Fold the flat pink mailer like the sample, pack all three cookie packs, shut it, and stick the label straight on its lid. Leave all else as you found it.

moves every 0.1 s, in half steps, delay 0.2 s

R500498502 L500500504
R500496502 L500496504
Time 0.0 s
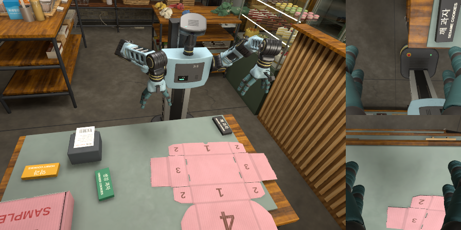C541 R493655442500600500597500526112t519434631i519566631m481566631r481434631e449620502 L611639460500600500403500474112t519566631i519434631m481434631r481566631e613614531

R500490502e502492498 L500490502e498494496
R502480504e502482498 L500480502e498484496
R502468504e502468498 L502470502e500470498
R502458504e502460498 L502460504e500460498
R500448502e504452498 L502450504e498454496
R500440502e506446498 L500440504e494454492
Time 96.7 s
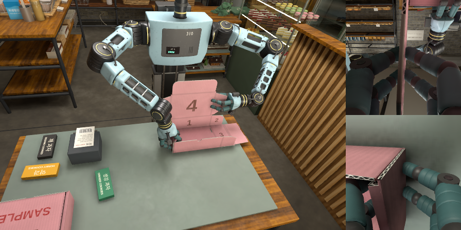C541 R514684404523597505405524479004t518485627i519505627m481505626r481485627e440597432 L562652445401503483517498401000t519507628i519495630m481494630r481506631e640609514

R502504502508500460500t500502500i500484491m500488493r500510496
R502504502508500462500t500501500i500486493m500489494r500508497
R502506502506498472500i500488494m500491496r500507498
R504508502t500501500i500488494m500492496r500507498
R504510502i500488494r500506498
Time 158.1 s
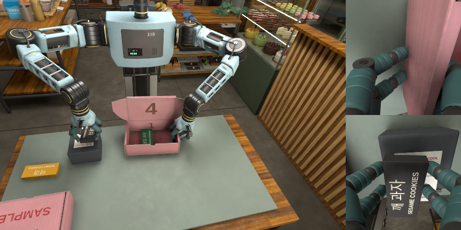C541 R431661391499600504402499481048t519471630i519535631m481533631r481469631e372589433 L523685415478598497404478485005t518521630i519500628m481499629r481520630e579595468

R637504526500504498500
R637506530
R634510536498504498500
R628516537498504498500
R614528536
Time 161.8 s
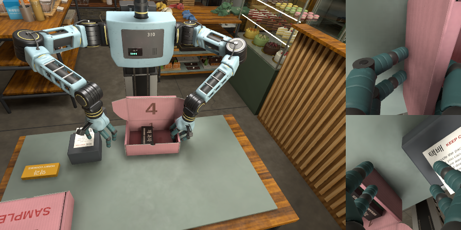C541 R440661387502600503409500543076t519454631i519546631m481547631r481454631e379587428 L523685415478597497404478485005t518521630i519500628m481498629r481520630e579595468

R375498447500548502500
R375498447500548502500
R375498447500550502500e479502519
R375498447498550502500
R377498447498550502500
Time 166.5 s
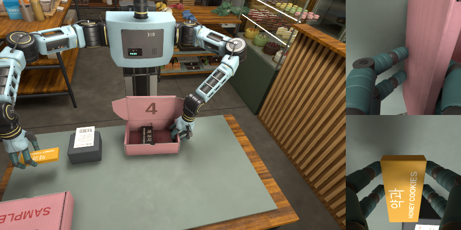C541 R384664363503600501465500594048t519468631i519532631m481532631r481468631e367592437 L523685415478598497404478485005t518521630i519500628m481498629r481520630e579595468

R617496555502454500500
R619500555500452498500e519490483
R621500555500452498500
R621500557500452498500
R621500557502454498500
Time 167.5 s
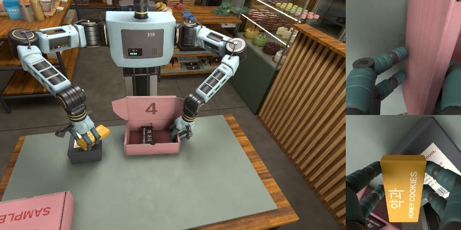C541 R432661384501600503415500552048t519468631i519532631m481532631r481468631e374588431 L523685415478598497404478485005t518521630i519500628m481498629r481520630e579595468

R623502549500454500500
R626504545500454498500
R628508541500454498500
R624512537500456498500
R618518535500458498500e609512478
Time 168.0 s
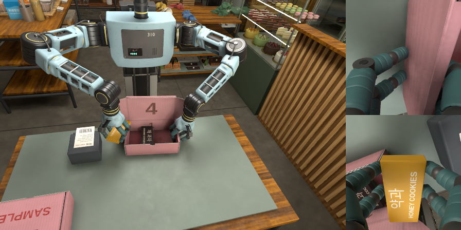C541 R458662395500600503402499520048t519468631i519532631m481532631r481468631e390587423 L523685415478598497404478485005t518521630i519500628m481498629r481520630e579595468

R604530532500464498500
R587546527500474498500
R561556521500484498500
R535556516
R513546511498496498500
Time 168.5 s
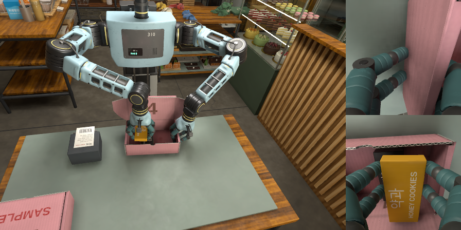C541 R482667402499600504400499491048t519468631i519532631m481532631r481468631e412590419 L523685415478598497404478485005t518521630i519500628m481498629r481520630e579595468

R502532508
R498518506
hold
hold
R498500502
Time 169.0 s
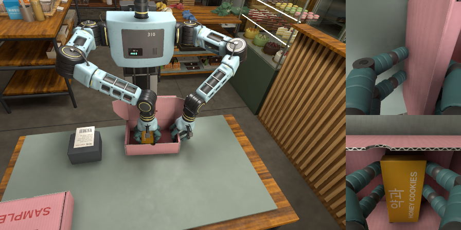C541 R487676404500600503401500487048t519468631i519532631m481532631r481468631e417595418 L523685415478598497404478485005t518521630i519500628m481498629r481520630e579595468

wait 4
R496500502
R494500502
hold
R496500502
hold
hold
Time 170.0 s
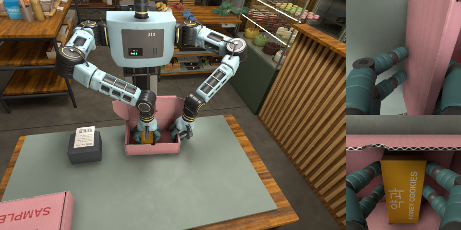C541 R487677404500600504401500487048t519468631i519532631m481532631r481468631e416595418 L523685415478597497404478485005t518521630i519500628m481498629r481520630e579595468

Rt500505500i500492499m500492499r500509499 Lt500488496i500516489m500519487r500481492
R498498502t500501500i500501500m500499500r500499500 Lt500478491i500528478m500531475r500467482
R498494502t500498500i500502500m500502500r500498500 Lt500474487i500532471m500535468r500461476
R498488502t500496500i500504500m500504500r500496500 L498500502i500531472m500534469
R494468500500500498500t500490500i500509500m500510500r500490500
R484446499498500492500t500489500i500510500m500511500r500490500 Li500530473
R464430494499500482500t500493500i500506500m500507500r500493500 L498500502
R442426491498502470500t500498500m500502500
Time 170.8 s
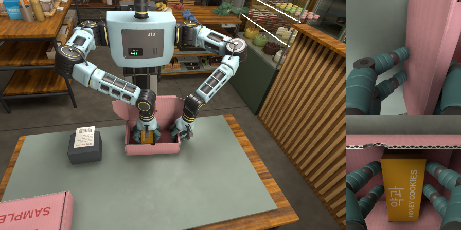C541 R486675404500600503401500487058t519463631i519537631m481537631r481463631e416594418 L523685415478598497404478485002t518520630i519501627m481500628r481518629e579595468

R424438490500502460500 L498500502
R414454491502500456500
R408470493505500454500 L498500502
R406480493507500452500
R406486493507500452500
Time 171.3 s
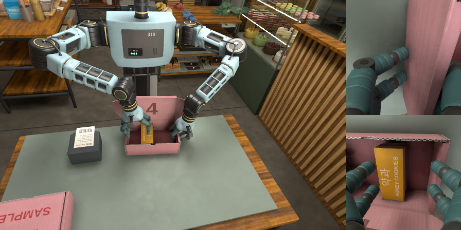C541 R475662402522598502403522487070t519456631i519543631m481543631r481457631e392590422 L523686415478598497404478485002t518520630i519501627m481500628r481518629e579596468

R406488493507500452500 L498502502
R402492497507500452500
R396496500507500454500
R391500510506500456500 L500504502
R390504524506500462500
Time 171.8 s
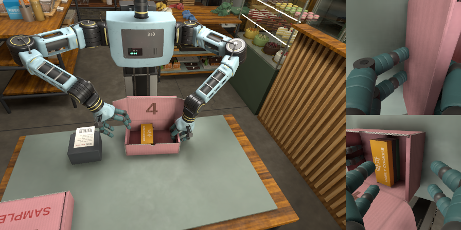C541 R456658400554584507417554489070t519456631i519543631m481543631r481457631e364597439 L523686415478597497404478485002t518520629i519501627m481500628r481518629e579596468

R403506551504500470500
R420506576503500478500
R444504603 L498506502
R465502618502498494500
R497500618e479490589 Le496504494
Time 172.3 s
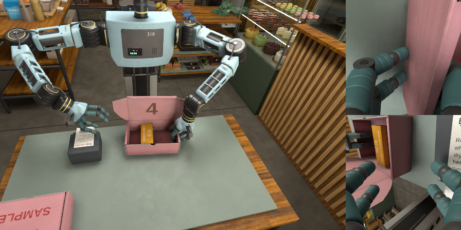C541 R435658407574566509434575492070t519457631i519543631m481543631r481457631e350599461 L523686415478597497404478485002t518520629i519501627m481500628r481518629e579596468

R524500604e489494561 L498508502
R546500575e497500524
R554500545e500502492
R541500522e503502482
Re505502488
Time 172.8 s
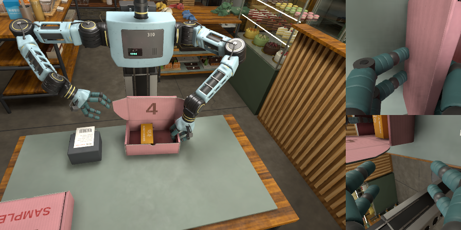C541 R434659429576564509436576492070t519457631i519543631m481543631r481457631e345597479 L523686415478597497404478485002t518520629i519501627m481500628r481518629e578596468

hold
hold
hold
hold
Li500530474m500533470r500462475
R502500498
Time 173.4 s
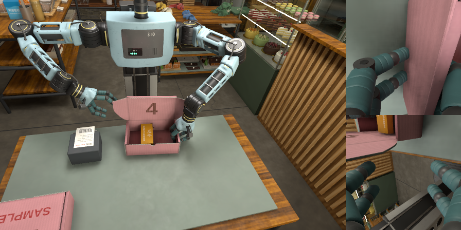C541 R439659432576564510436577492070t519457631i519543631m481543631r481457631e346597476 L523686415478597497404478485002t518520629i519501627m481500628r481518629e578596468

hold
hold
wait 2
R504496492t500512500i500489500m500488500r500512500 L498510502
R511494479 L498512502
R527488447t500512500i500489500m500488500r500512500
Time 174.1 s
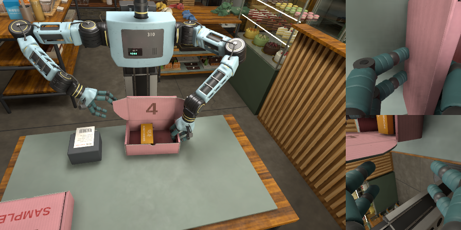C541 R439659432576564510436576492070t519457631i519543631m481543631r481457631e346597476 L523686415478597497404478485002t518520629i519501627m481500628r481518629e578596468

R542486422t500503499i500495499m500495499r500505499 L498514502
R561486405t500514497i500479495m500479495r500521495
R575488406t500524492i500463486m500464486r500537486e546512388
R591492421t500527490i500459481m500459481r500541481e554508393 Lt500474487m500532472r500462476
R597496441t500489503i500511503m500512503r500488503e558502403
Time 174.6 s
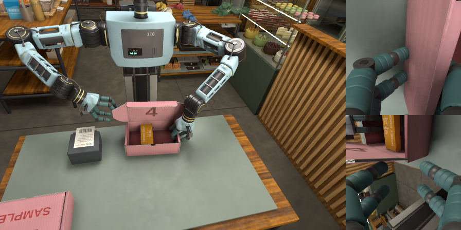C541 R447656418576564511436577492030t518477629i519523630m481523629r481477629e349600463 L523686415478597496404477485002t518519629i519501627m481500627r481519629e578596468

R597500479498502500500t500477508i500525509r500477508
R587500515t500480506
R565500550t500490502
R544498567t500499500r500488502
R526498566t500502500m500502501r500490502
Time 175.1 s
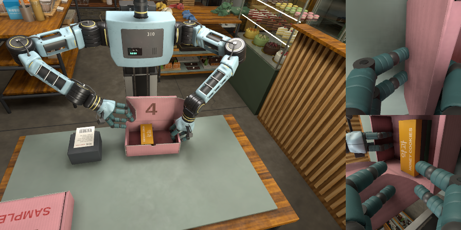C541 R466656411576564510436577492038t518471631i519525631m481525630r481479630e360601444 L522686415477597496404477484002t518519629i519501627m481501627r481519629e578596468

R515498551r500491501
R508500508
R502500466
R494502424r500499500
R484500397500500502500r500501500
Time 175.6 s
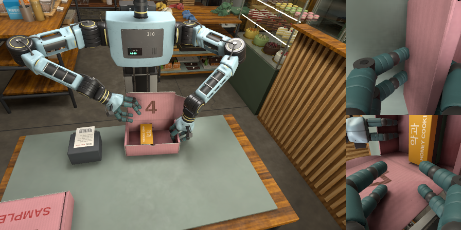C541 R471656420576564509436577491040t518472631i519528631m481529631r481468631e361601444 L522686415478597496404477485002t518520629i519501627m481500627r481519629e578596468

R474502398500500506500r500502500
R469504412497500514500r500503500
R475510443497500526500r500503500
R484514469494502538500
R493518488493502546500r500502500e534464466
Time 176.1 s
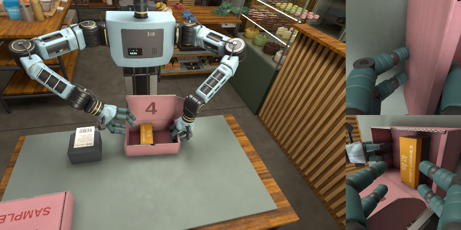C541 R466656401573568510433574491040t518472631i519528631m481528631r481470631e365602439 L522686415477597496404477485002t518520629i519501627m481500627r481519629e578596468

R498518494493502548500
R500520498493500548500
R500518498493500546500
R500514498494500538500
R500508498495500526500
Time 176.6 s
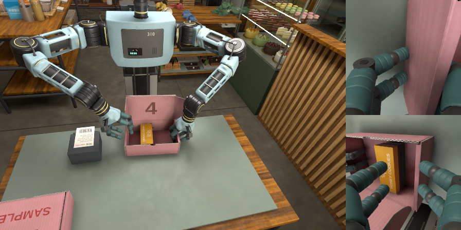C541 R464661398548588506413548489040t518472631i519528631m481528631r481472631e372596432 L522686415477597496404477485002t518520629i519501627m481500627r481519629e578596468

R500504498497500514500
R500502500
hold
R500500500500500502500
hold
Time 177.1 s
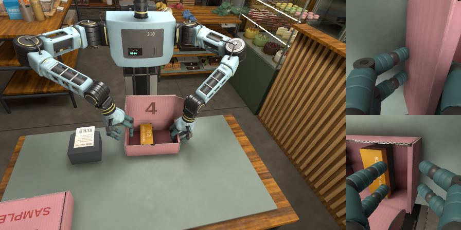C541 R463663398534594504407535488040t518472631i519528631m481528631r481472631e378593428 L522686415477597496404477485002t518520629i519501627m481500627r481519629e578596468

hold
hold
hold
R502500502
hold
R502502502
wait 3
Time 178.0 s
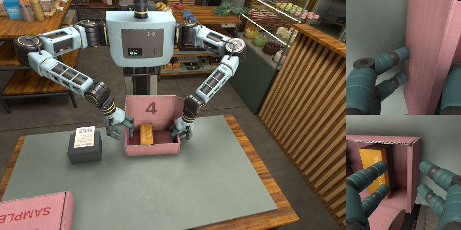C541 R463663398534594504407534488040t518472631i519528631m481528631r481472631e378592428 L522686415477597496404477485002t518520629i519501627m481500627r481519629e578596468

R502510500500500502500t500506500i500495500m500495500r500506500 L500510502t500480491i500524482m500525481r500470484
R502522500500500506500 L498506502500500500500t500493498i500509495m500509495r500489496
R504538500499498512500t500506500i500495500m500495500r500506500 L496498502500502504500t500501500i500499500m500499500r500501500
R504548500497498516500t500506500i500495500m500495500r500506500 L492492502500502506500t500503500i500497500m500497500r500503500
R504554500497498516500t500506500i500495500m500495500r500506500 L490484501500502506500t500505500i500495500m500495500r500504500
R502552500497498516500t500506500i500495500m500495500r500506500 L490470501t500511501i500475503m500475502r500511501
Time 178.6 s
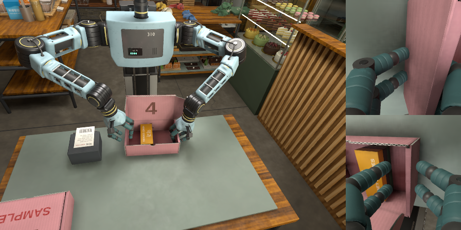C541 R464666398531595504406531488030t518478631i519524631m481524631r481477631e380593427 L522686415477597496404477485005t518521630i519500627m481499628r481520630e579596468

R500540502497498512500t500506500i500495500m500495500r500506500 L494440502500502492500i500470502m500471502
R500524502t500506500i500495500m500495500r500506500 L502414502501500482500t500503501i500476502m500478502r500504501
Rt500506500i500495500m500495500r500506500 L514408505503500478500t501497501i500490501m500491501r500499501
Rt500506500i500499500m500495500r500506500 L524420507503500482500i500499501
Rt500506500i500501500m500500499r500506500 L530452508
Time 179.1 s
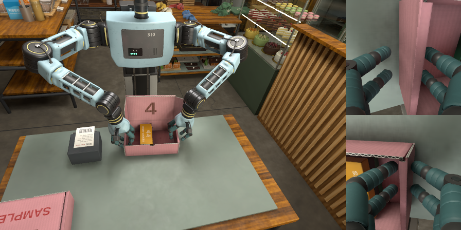C541 R464676397521598503403521486014t518487632i519517631m481517631r481485631e386595424 L521677414478598497403478486042t518532631i519473630m481473630r481530631e579592469

Rt500506500i500501500m500501500r500506500 L528482506
Rt500502499i500499499m500498499r500504499 L522506505
Rt500511494i500480492m500479492r500517491 L512518503
Rt500521486i500464479m500464479r500530479 L504524502500500498500
Rt500528480i500457468m500456467r500538467 L500524502
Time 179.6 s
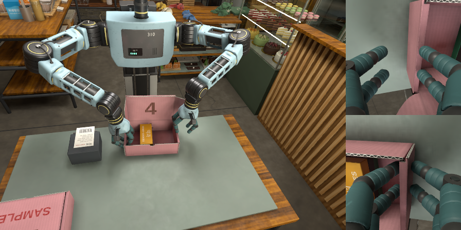C541 R464676397521598503403521486008t518493632i519517631m481517631r481492632e387596424 L527668415486599498402485486039t519528631i519472631m481472631r481528631e581586472

Ri500459469m500458468 L502526502
Ri500460471m500459469 L504522500t500501500
L510498497
L516472493502500498500t499500500
L526458493500500508500
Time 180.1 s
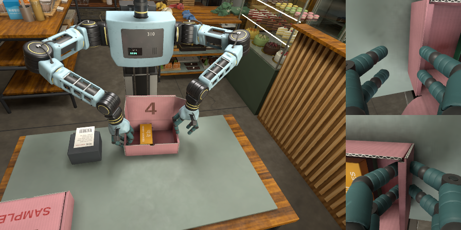C541 R464676398520598503403521486003t518494630i519513630m481513630r481494631e387596424 L527669415485599497402484486040t519528631i519472631m481472631r481528631e581588472

L532452500497500522500
L540464508494500536500
L543474512494500544500t501500500
L545480513493498546500
L545482513491498548500
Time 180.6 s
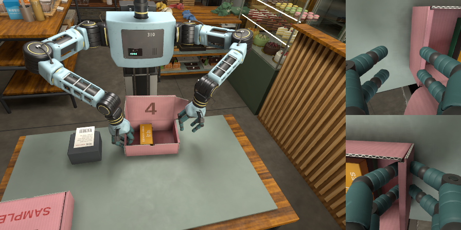C541 R464676397520598503403521486003t518494630i519513630m481513630r481494631e387596424 L532663414475597497404474486040t518528631i519472631m481472631r481528631e586588479

L545484515491500548500
L545484517493500548500
L541484520493500546500
L537486526494500544500
L525488547494500536500
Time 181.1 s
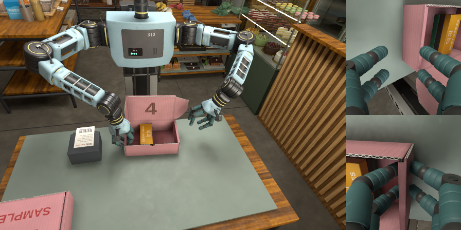C541 R464676397520598503403521486003t518494630i519513630m481513630r481494631e387596424 L541659417443582492419443488040t519528631i519472631m481472631r481528631e593595493

L516492573496500528500
L502494602
L489496618500500508500
L468498614
L449498595
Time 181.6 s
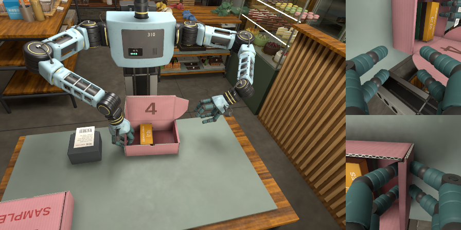C541 R464676397520598503403521486003t518494630i519513630m481513630r481494631e387596424 L546656428425565488436424490040t519528631i519472631m481472631r481528631e597599508

L437500561
L434500530
L453500509
L474498503
hold
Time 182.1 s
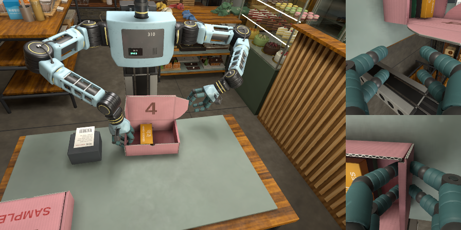C541 R464676398520598503403521486003t518494630i519513630m481513630r481494631e387596424 L537656445424564488436423490040t519528631i519472631m481472631r481528631e596599523

hold
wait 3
R496498502 L498500502
R494496502 L496500500
hold
hold
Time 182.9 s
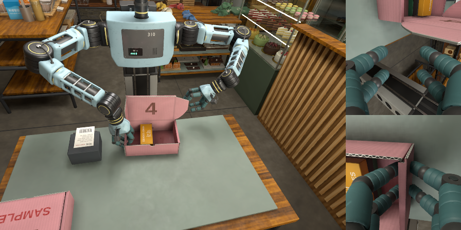C541 R464676397520598503403521486003t518494630i519513630m481513630r481494631e387596424 L534656445424564489436423491040t519528631i519472631m481472631r481528631e597599522

hold
hold
R500502502
R500506502 L500498498
R500510504t501527482 L501498474
R498512504 L501500444500502500500e505498438
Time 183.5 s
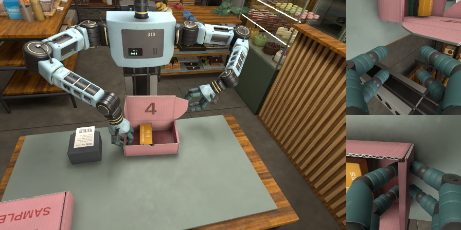C541 R464676397520598503403520486003t518494630i519513630m481513630r481494631e386596424 L533656445424564489436423491040t519528631i519472631m481472631r481528631e597599522

L495500414e501496406
L484500393e494496390
Re504500498 L464498390e485498381
L444498397e478498389
L422498420t500502501
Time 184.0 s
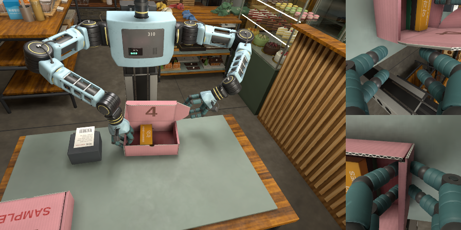C541 R464677397520598502403520486003t519495630i519514630m481512630r481493631e387596424 L533656431424564490437423491039t519527631i519472631m481472631r481528631e597599508

L411500447
Rt499526482m500461471r500540466 L411500487
L417500523t500502501r500506501
Rt500526481i500459470m500460470r500538468 L431500552r500511502
L450500565t500500499r500512502
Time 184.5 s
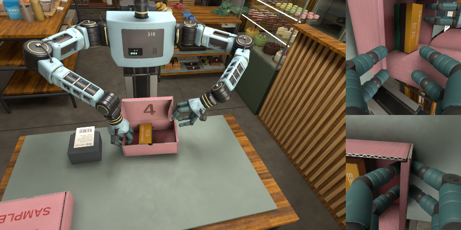C541 R463677397521598502403521486003t519495630i519514630m481512630r481493630e386595424 L517656418424564490436423491040t519528631i519472631m481472631r481520629e592599490

L471500552t500499499r500510502
L486500527r500508501
Ri500461472 L505498474m500501500r500505501
L522498429e481500451
L542498402r500501500
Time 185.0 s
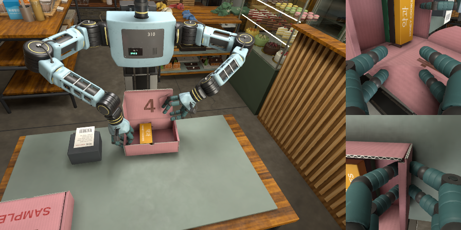C541 R464677398520598503403520485003t519494630i519513630m481512630r481493630e387595424 L509656427424564489436423491040t519528631i519472631m481471631r481532631e593598493

L554500399r500499500
L553500419r500498500
L543498444r500497499
L526498469r500496499
hold
